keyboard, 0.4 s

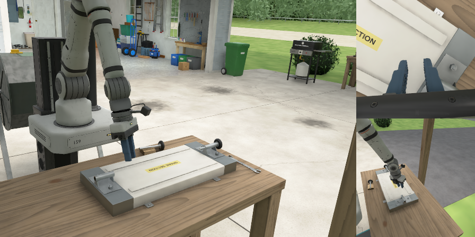R -133 439 931, 21 97 -14, -26 -8 -96, 24. Base. Camera 563, 2 31 95, 100 -6 0

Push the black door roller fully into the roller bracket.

> d70 r7 w63 k12 q25 l2
